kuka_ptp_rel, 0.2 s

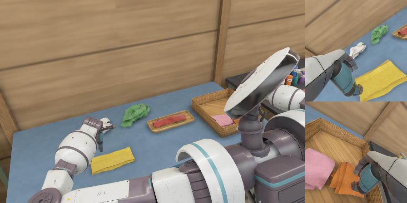R joints 62 72 -49 92 52 -57 42, 724 -585 884, -6 -1 -100, 95 -32 -5, 28, tips 22 33 153, 30 82 155, 6 82 155. L joints 76 73 -59 108 57 -59 39, 718 432 971, 1 0 -100, -100 0 -1, 59, tips 21 -18 153, 30 -98 155, 6 -98 155. Torso joints 484. Base. Camera -343 499 1898, 78 -29 -55, -38 -93 -4

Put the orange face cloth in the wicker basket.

R: PTP_REL {A1 -0.89, A2 1.18, A3 -0.14, A4 -0.21, A5 4.00, A6 3.60, A7 -6.98}
R: GRIP(28.2)
L: GRIP(59.7)
